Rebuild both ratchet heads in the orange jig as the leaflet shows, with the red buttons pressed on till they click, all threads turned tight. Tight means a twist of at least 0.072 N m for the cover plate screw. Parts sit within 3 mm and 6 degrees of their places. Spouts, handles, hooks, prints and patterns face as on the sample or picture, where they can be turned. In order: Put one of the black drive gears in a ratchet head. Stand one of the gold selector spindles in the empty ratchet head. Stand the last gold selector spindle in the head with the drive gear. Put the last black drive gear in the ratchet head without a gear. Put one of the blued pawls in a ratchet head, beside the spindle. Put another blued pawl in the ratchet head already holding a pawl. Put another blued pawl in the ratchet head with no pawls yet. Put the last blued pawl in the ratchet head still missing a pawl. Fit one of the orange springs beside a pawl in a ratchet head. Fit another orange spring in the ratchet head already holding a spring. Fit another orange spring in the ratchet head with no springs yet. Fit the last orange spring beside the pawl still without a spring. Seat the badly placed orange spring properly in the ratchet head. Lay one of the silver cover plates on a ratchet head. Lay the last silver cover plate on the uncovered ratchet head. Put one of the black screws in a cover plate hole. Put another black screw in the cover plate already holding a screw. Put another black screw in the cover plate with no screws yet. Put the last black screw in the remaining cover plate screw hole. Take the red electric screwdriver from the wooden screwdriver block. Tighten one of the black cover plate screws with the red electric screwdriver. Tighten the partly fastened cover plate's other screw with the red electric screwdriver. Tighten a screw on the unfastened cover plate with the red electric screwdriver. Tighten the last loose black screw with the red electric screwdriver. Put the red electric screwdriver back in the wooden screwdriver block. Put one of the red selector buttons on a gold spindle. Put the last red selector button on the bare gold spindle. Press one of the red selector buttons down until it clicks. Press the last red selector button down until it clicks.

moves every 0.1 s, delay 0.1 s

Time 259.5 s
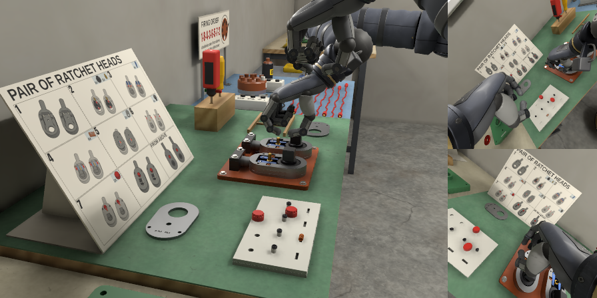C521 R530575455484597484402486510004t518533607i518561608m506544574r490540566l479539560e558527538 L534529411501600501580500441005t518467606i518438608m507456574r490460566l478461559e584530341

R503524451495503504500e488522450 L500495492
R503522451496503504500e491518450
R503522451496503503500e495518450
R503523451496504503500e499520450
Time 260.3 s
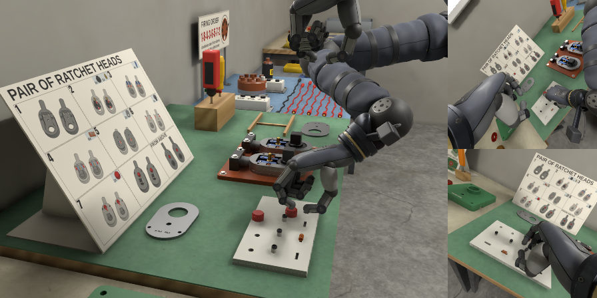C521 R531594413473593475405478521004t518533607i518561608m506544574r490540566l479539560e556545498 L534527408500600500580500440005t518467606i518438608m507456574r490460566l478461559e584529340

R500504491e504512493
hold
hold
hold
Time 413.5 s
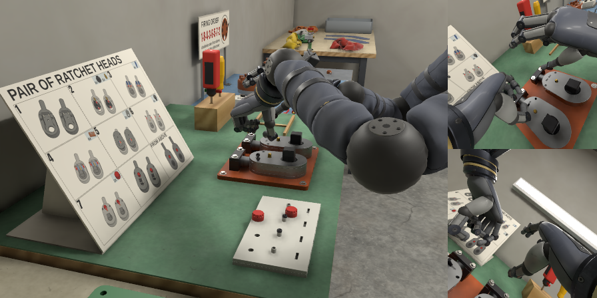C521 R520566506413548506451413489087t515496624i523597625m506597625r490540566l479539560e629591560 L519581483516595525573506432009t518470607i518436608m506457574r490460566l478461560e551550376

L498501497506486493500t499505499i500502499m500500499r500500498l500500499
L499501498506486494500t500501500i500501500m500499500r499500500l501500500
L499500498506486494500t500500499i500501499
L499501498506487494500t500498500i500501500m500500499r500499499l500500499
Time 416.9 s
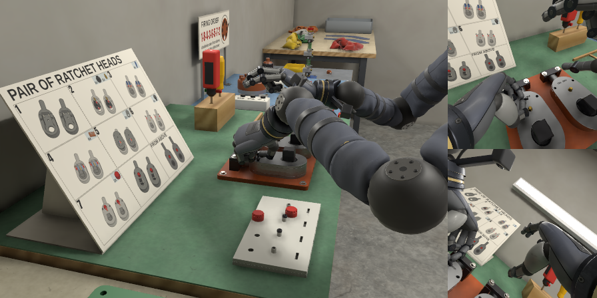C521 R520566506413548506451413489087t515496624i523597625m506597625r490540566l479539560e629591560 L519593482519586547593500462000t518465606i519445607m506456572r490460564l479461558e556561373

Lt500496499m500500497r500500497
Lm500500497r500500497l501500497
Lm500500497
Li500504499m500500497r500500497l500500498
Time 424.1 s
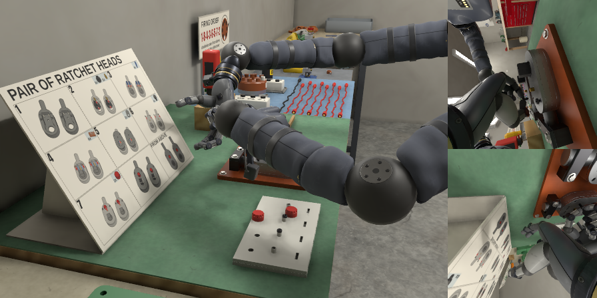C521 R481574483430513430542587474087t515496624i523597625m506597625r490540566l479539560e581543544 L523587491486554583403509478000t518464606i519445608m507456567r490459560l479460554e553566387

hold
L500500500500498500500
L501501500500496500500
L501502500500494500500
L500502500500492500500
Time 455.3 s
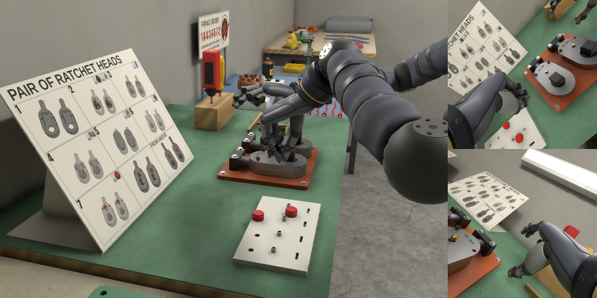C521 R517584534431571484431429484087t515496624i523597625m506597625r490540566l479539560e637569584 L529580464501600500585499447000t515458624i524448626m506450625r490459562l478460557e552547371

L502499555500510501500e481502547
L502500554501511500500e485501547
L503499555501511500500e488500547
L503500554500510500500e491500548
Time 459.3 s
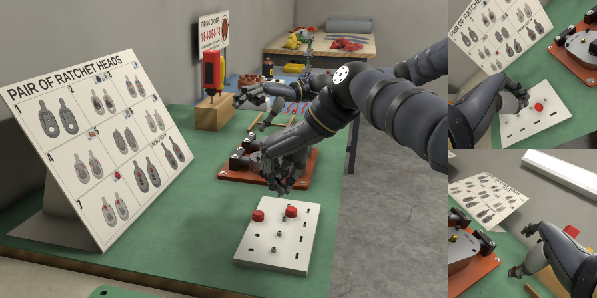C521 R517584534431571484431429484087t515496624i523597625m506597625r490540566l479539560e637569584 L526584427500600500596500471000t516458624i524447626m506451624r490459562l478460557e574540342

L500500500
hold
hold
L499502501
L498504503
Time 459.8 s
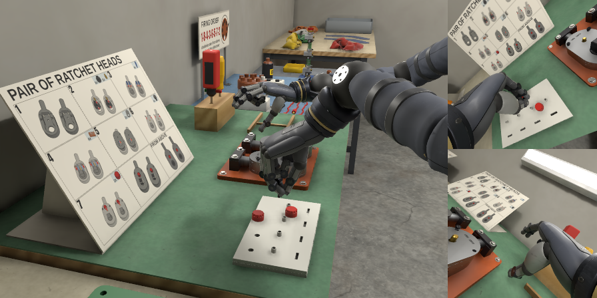C521 R517584534431571484431429484087t515496624i523597625m506597625r490540566l479539560e637569584 L526585427500600500596500471000t516458624i524447626m506451624r490459562l478460557e574541342

L496509507
L494513511
L493515513e489507511
L493514512
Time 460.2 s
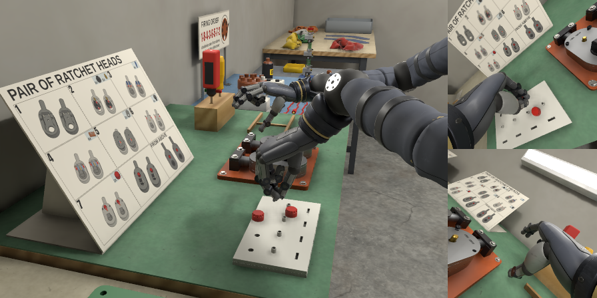C521 R517584534431571484431430484087t515496624i523597625m506597625r490540566l479539560e637569584 L523590431500600500596500471000t516458624i524447626m506451624r490459562l478460557e571544346

L495509508
L498506504
L499503502
L500503501
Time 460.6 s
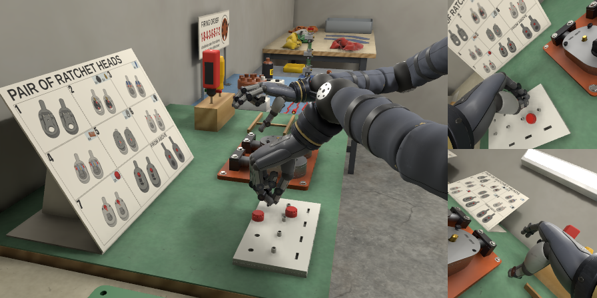C521 R517584534431571484431429484087t515496624i523597625m506597625r490540566l479539560e637569584 L522593433500600500596500471000t516458624i524447626m506451624r490459562l478460557e569545348

L500505500
L500507500
L500506500
L501504499
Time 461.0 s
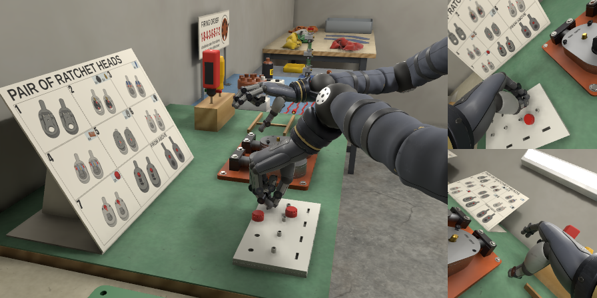C521 R517584534431571484431429484087t515496624i523597625m506597625r490540566l479539560e637569584 L521595433500600500596500471000t516458624i524447626m506452623r490459562l478460557e569546348

hold
hold
L500503500
hold
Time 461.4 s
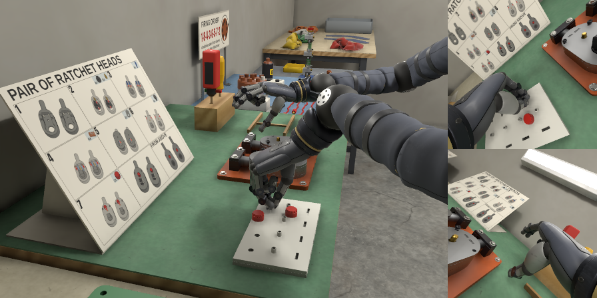C521 R517584534431571484431429484087t515496624i523597625m506597625r490540566l479539560e637569584 L522595433499600500596501471000t516458624i524447626m506453623r490459562l478460557e569546348

Lt500496499i499504498m500499501
L500502499t500494498i499505498m500500501r500500498l501500498
L500501499r500499497
L500500500t499494498l501499498
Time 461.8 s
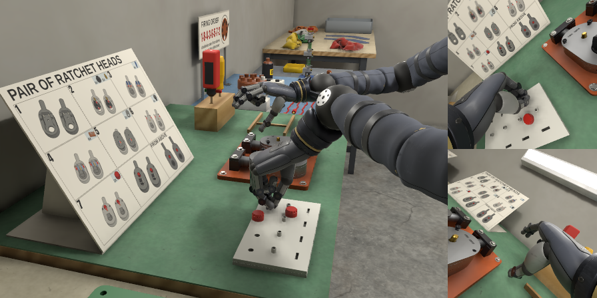C521 R517584534431571484431429484087t515496624i523597625m506597625r490540566l479539560e637569584 L522595433500600500596500471000t517456624i524450625m506452624r490459561l479460555e569546348

L500498500t499495498i499502499l500500498
Lt499499499i499499500m500497500r500500501l501500500
Lt499507500i500492500m500490501r500500502l500500502
Lt498512501i501488501m500485502r500503504l500500504
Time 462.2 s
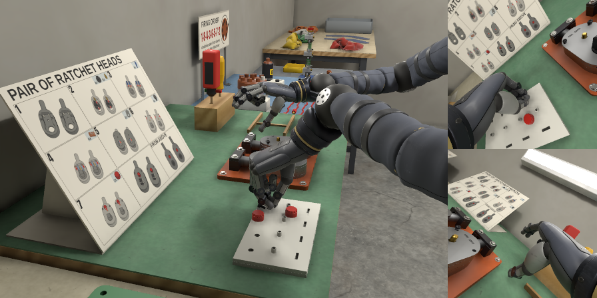C521 R517584534431571484431429484087t515496624i523597625m506597625r490540566l479539560e637569584 L522595433500600500596500471000t516459624i524445625m506447624r490459561l479459555e569546348

Lt499512501m500487502r500502504
Li500494500
Lr500500502l500500501
Ll500501501
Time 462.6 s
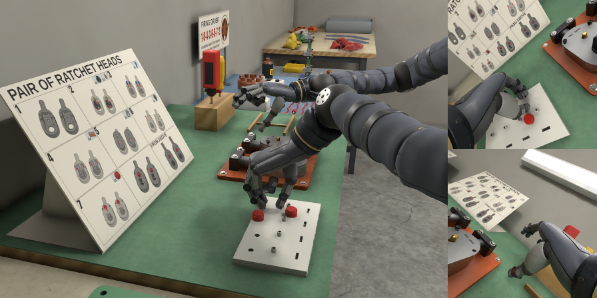C521 R517584534431571484431429484087t515496624i523597625m506597625r490540566l479539560e637569584 L522595433500600500596500471017t515469624i524437626m506437626r490461564l478460558e569546348

Lr500499501
Lr500499501
Ll501501501
hold
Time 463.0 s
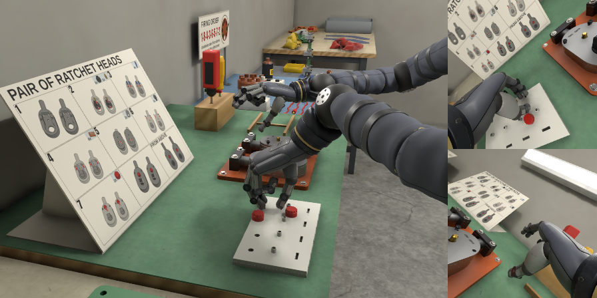C521 R517584534431571484431429484087t515496624i523597625m506597625r490540566l479539560e637569584 L522595433500600500596500471018t515469624i524437625m506437626r490460566l479461559e569546348

hold
L500498500
L500496500
L501492500
L501488500
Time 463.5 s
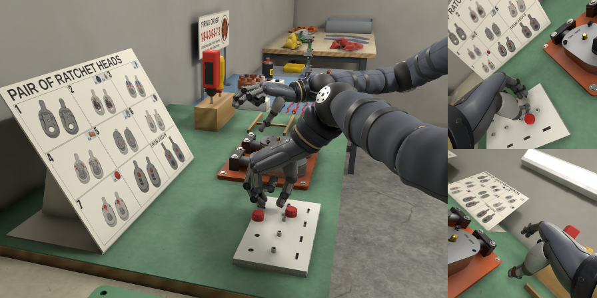C521 R517584534431571484431429484087t515496624i523597625m506597625r490540566l479539560e637569584 L522592433500600500596500471018t515469624i524437625m506437626r490460566l479461560e569546348

L500487500
L500487500
L500490500
L500494500
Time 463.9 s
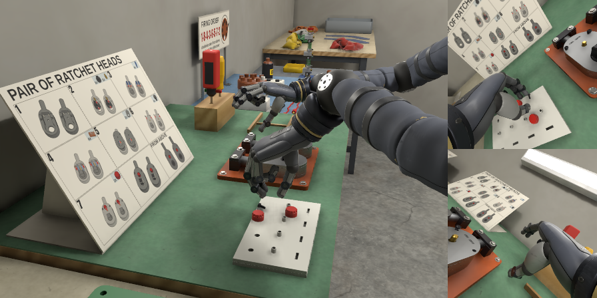C521 R517584534431571484431429484087t515496624i523597625m506597625r490540566l479539560e637569584 L522588433500600500596500471018t515469624i524437625m506437626r490460566l479461560e568544348

hold
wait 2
Lt500502500i500498500m500500499
Lt499510502i499487503m500508493
Lt499525502i498472502m499519476
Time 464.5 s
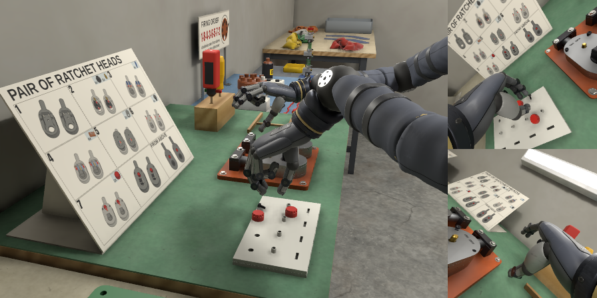C521 R517584534431571484431429484087t515496624i523597625m506597625r490540566l479539560e637569584 L522587433500600500596500471021t515472625i524433626m506439624r490460566l479461560e568544348

Lt500535499i495466499m500519460
Lt500532497i492471496m500510460
Lm501502477
Lt500509498m501500492
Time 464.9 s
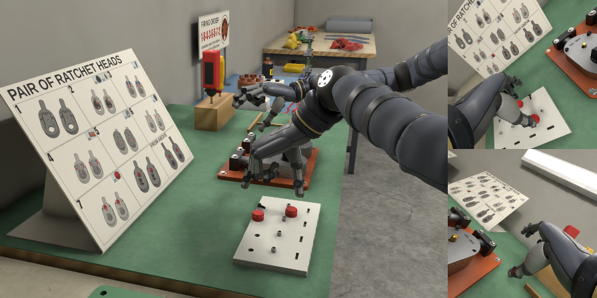C521 R517584534431571484431429484087t515496624i523597625m506597625r490540566l479539560e637569584 L522587433500600500596500471068t515509624i517396624m506457579r490460566l479461560e568544348

Lm501499496
hold
L500500500500501500500t500492501i499508501m500499497
L500500500501502499500t500489501i499512501
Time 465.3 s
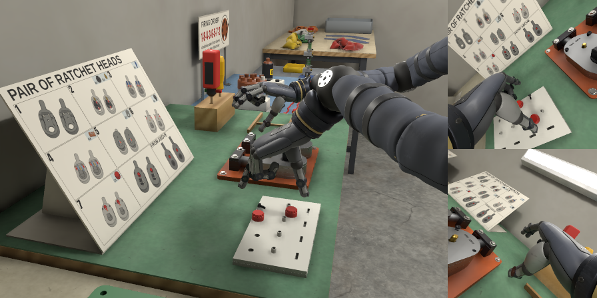C521 R517584534431571484431429484087t515496624i523597625m506597625r490540566l479539560e637569584 L522587433500600500596500470068t515510624i515398625m507456575r490460566l479461560e568544348

L499500500501505498500t500487501i499512501
L499501500501510497500t500490497i500506498
L498502500502514496500t500489491i500508490
L498503500502516495500t501487483i501510484
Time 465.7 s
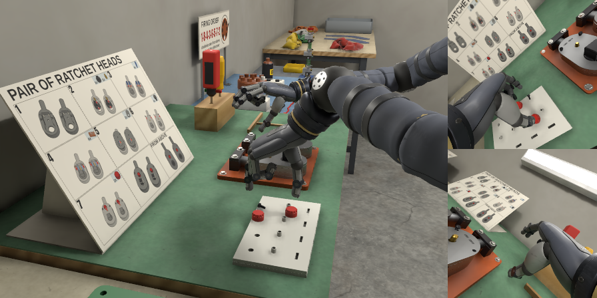C521 R517584534431571484431429484087t515496624i523597625m506597625r490540566l479539560e637569584 L521588433504600501591497458044t515494622i515413624m506456574r490460566l479461560e570543346

L498503501503517494500i501510484
L497502501503518494500t501489490i502509490
L497502500503518495500t501489497i502510497
L498502500502517495500t501490499i501511500
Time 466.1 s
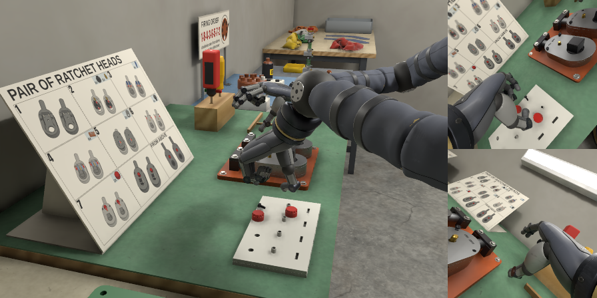C521 R517584534431571484431429484087t515496624i523597625m506597625r490540566l479539560e637569584 L521589434513599503576492436023t517479607i517426608m506456574r490460566l479461560e571542345

L498503501502517494500t501491499i501511500
L497503501503518494500i500505500
L497503501503518494500t500496500i500504500
L498503501502517495500t499502500i500501499e491501509
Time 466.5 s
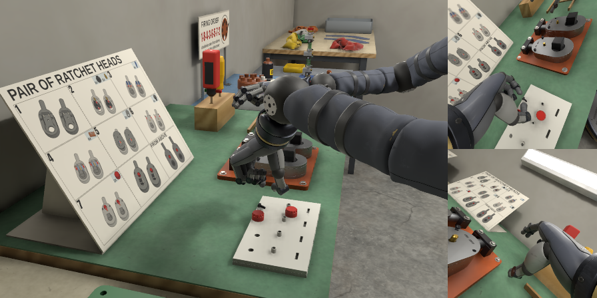C521 R517584534431571484431429484087t515496624i523597625m506597625r490540566l479539560e637569584 L520590434523597502556488418010t517470606i517436608m506456574r490460566l479461560e568544348

L498503501502517495500i501505498m500500498r500500499l500500499
L498502501502518495500t500498500i500501500m500500501r500500501l500499500
L498503501503518494500t501500500i500501500m500500501r500500499
L498503501503518494500t501496499i500503500m500500498r500499498l500500498
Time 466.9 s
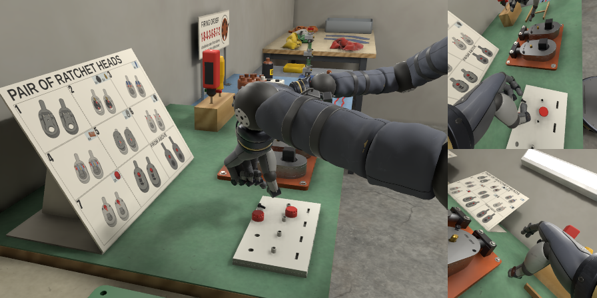C521 R517584534431571484431429484087t515496624i523597625m506597625r490540566l479539560e638569584 L519591434530595498532488406009t517471606i518438607m506457574r490460566l479460559e563545354

L498503501502517494500t501500500i500501500m499500500r500499500l500501500
L498502502502517495500t500497499i500502499m500500499r500500499l500500499
L498502502502518495500t500499501i500498501m500500502r500500502l500500501
L498502501502518494500t500499500
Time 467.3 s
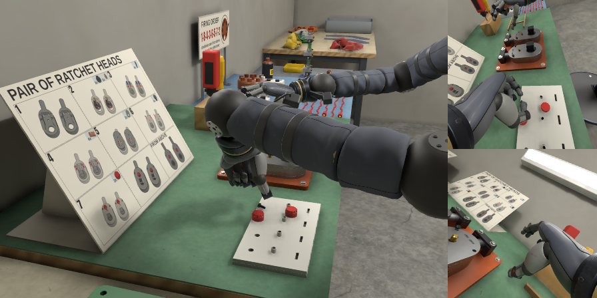C521 R517584534431571484431429484087t515496624i523597625m506597625r490540566l479539560e637569584 L519592435537593493505490401006t518469606i518439607m506457573r490459565l478461558e558548362

L498503501502517494500r500500501
L498504501502517495500
L498503502502518495500
L498502502502518494500
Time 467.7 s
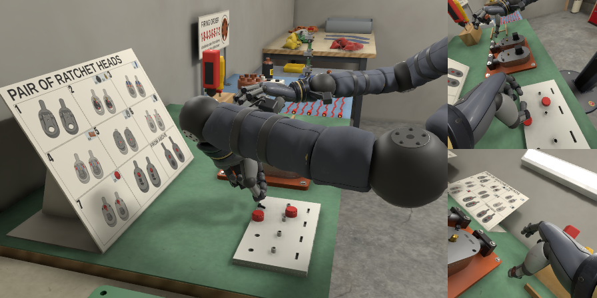C521 R517584534431571484431430484087t515496624i523597625m506597625r490540566l479539560e637569584 L518594435542590485478494403006t518468606i518438608m506457574r490459566l478461559e552550373

L498502502502517494500
L499503501502515495500
L499502501502511497500
L500501500501507498500
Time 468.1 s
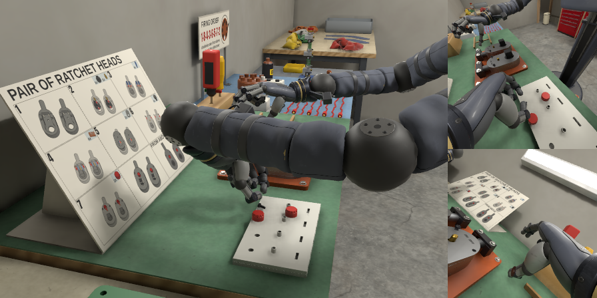C521 R517584534431571484431430484087t515496624i523597625m506597625r490540566l479539560e637569584 L517595435544587479457500410006t518468606i518438608m506457574r490459566l478461559e548551383

L500500500
hold
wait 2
L500502500500501500500
L500505500
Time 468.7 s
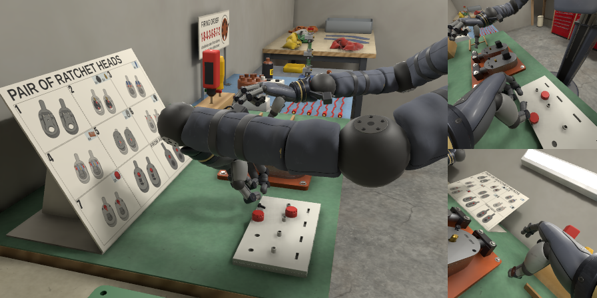C521 R517584534431571484431429484087t515496624i523597625m506597625r490540566l479539560e637569584 L517595435544587478455500411006t518468606i518438608m506457574r490459566l478461559e548551385

L500508500
L500510500e500500501
L500509500499500500500
L500505500
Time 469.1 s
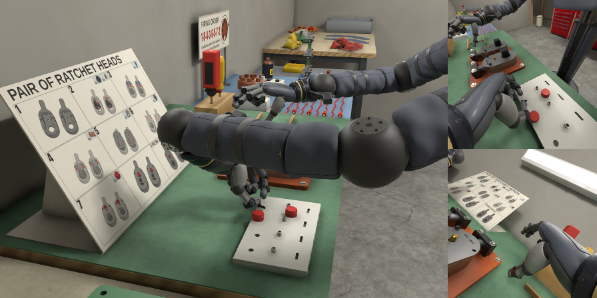C521 R517584534431571484431430484087t515496624i523597625m506597625r490540566l479539560e638569584 L517598435544587477454500411006t518468606i518438608m506457574r490459566l478461559e547551386

hold
L500501500
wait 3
L501501500
L501502500
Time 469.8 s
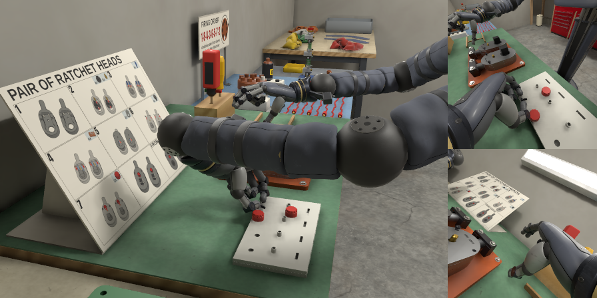C521 R517584534431571484431429484087t515496624i523597625m506597625r490540566l479539560e638569584 L517599435544587477454500411006t518468606i518438608m506457574r490459566l478461559e548551386

L500502500
hold
L500501500
Lt500496500i500505499
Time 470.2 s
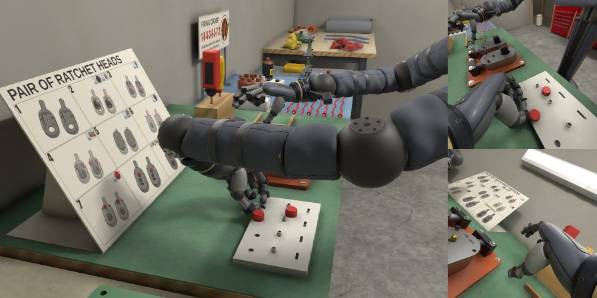C521 R517584534431571484431429484087t515496624i523597625m506597625r490540566l479539560e638569584 L517600435544587477454500411006t518468606i518438608m506457574r490459566l478461559e548552386

Li500505500
Lt500496500i501505500
Li501505500
Lt500498500i501505500
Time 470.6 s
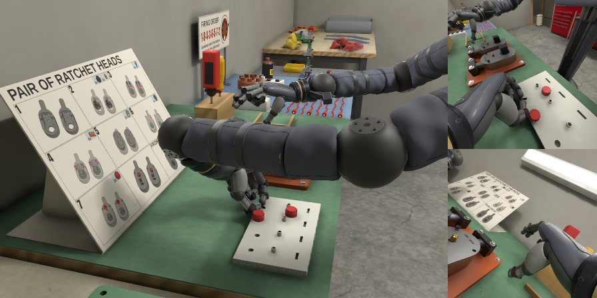C521 R517584534431571484431429484087t515496624i523597625m506597625r490540566l479539560e638569584 L517600435544587477454500411000t518465606i519443608m506457574r490459566l478461559e548552386

Li500503500
Lt500501499i500501499m500500499
Lt500500499i500501498m500500497r500500497l501500498
Lt500498499i500503499
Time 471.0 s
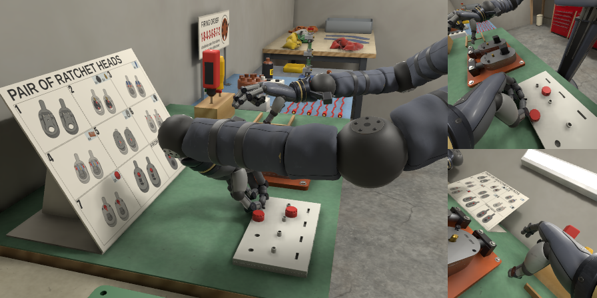C521 R517584534431571484431429484087t515496624i523597625m506597625r490540566l479539560e638569584 L517600435544587477454500411000t518465606i519445608m506457573r490459565l478461559e548552386

Lm500500497r500500497l501500497
Lm500500497r500500497
Ll500499498
Lm500500498r500499498
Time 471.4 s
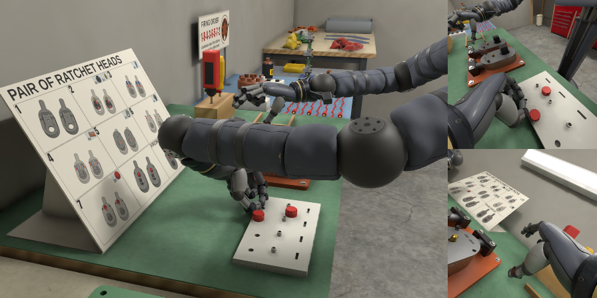C521 R517584534431571484431429484087t515496624i523597625m506597625r490540566l479539560e638569584 L517600435544587477454500411000t518464606i519446608m506456570r490460562l479461556e548552386

hold
hold
hold
L500499500
L500496500
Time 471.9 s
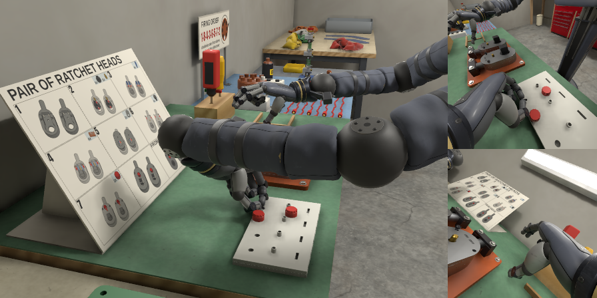C521 R517584534431571484431429484087t515496624i523597625m506597625r490540566l479539560e638569584 L517600435544587477454500411000t518464606i519446609m506456568r490459561l479460555e548552386

L500494500
L500492500
L501491500
L500492500
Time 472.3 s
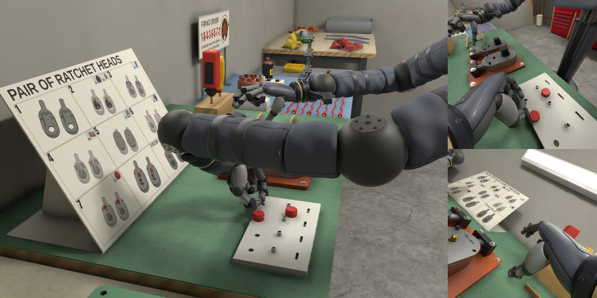C521 R517584534431571484431429484087t515496624i523597625m506597625r490540566l479539560e638569584 L517597435544587477454499411000t517464606i519446609m506456568r490459561l479460555e547550385

L500493500
L500495501
L500497500
hold
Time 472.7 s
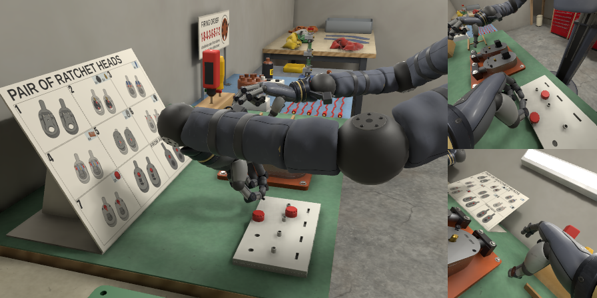C521 R517584534431571484431429484087t515496624i523597625m506597625r490540566l479539560e638569584 L517595435544587477454500411000t517464606i519446609m506456568r490459561l479460555e547550385

hold
hold
hold
R500499500501502498500 L501499501
R499499500503506494500 L501498503501500501500
